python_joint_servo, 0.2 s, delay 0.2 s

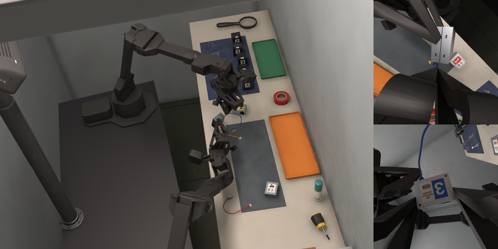R joints 57 51 78 -29 -58 -55, 359 149 140, 13 96 24, -18 26 -95, 49. L joints 40 21 75 1 86 59, 407 176 165, -4 1 -100, -34 94 2, 0. Camera 203 -1044 1449, 3 68 -73, 97 -19 -14
right.servo_j([0.998, 0.896, 1.362, -0.503, -1.018, -0.961])
right.gripper.move(0.049)
left.servo_j([0.696, 0.365, 1.307, 0.018, 1.501, 1.036])
left.gripper.move(0.000)

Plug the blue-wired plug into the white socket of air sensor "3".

right.gripper.move(0.039)
left.servo_j([0.696, 0.365, 1.307, 0.019, 1.501, 1.036])
left.gripper.move(0.015)
